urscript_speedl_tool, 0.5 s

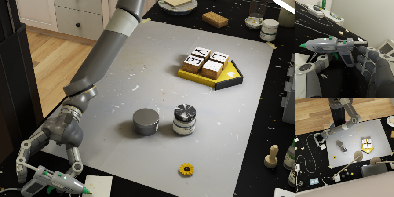R -251 737 624, -24 32 -92, -93 -36 12, 76, tips 0 -51 176, 30 48 178, 0 49 178, -30 49 178. Base. Camera 782, 1 61 79, 100 -2 0

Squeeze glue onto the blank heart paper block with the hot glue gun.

speedl(in_tool([0.001, 0.000, 0.018, 0.00, 0.00, 0.00]), a=5)
rq_move(127)
set_thumb([0.000, 0.000, 0.000])
set_index([0.000, 0.000, 0.000])
set_middle([0.000, 0.000, 0.000])
set_ring([0.000, 0.000, 0.000])
set_base([0.000, 0.000, 0.000])
